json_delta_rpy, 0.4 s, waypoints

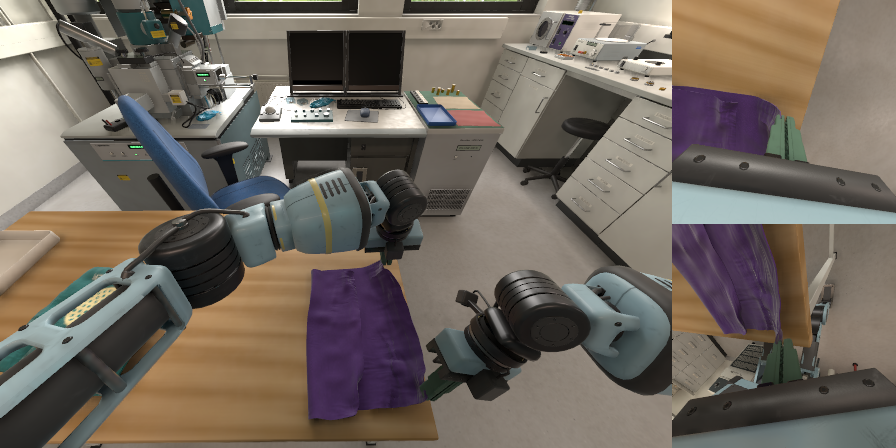R 277 -151 61, -24 43 -87, 1 -90 -44, 2. L 534 -118 62, 13 -7 -99, 2 -100 7, 2. Base. Head 0 45. Camera 194 0 516, 71 0 -70, 0 -100 0

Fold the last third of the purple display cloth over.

{"right": {"position": {"x": -1.8, "y": 44.7, "z": 28.6}, "rotation": {"roll": -12.9, "pitch": 1.7, "yaw": 0.5}, "grip": 0.00}, "left": {"position": {"x": -1.7, "y": 39.1, "z": 28.0}, "rotation": {"roll": -6.3, "pitch": 0.7, "yaw": -0.1}, "grip": 0.00}, "base": {"forward": 0.0, "left": -0.1, "turn_left": 0.0}}
